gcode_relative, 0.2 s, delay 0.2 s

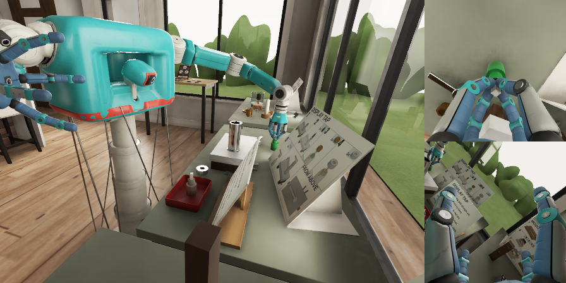R 355 -340 381, 70 71 -7, 71 -70 -4, 126, tips 0 -73 123, 72 0 123, 0 72 123, -72 0 123. L 502 496 76, -1 2 -100, 100 -1 -1, 8, tips 0 10 124, 9 0 124, 0 -11 124, -12 0 124. Base. Camera 754 -510 439, -49 79 -38, 84 54 4

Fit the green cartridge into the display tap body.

T2 G91 G1 X0.5 Y0.1 Z2.5 A0.0 B0.0 C0.0 S0.0
T2 M100 (thumb) 0.0 -0.6 -0.1
T2 M100 (index) -0.6 0.0 -0.1
T2 M100 (middle) 0.0 1.1 0.3
T2 M100 (ring) 0.2 0.0 -0.3
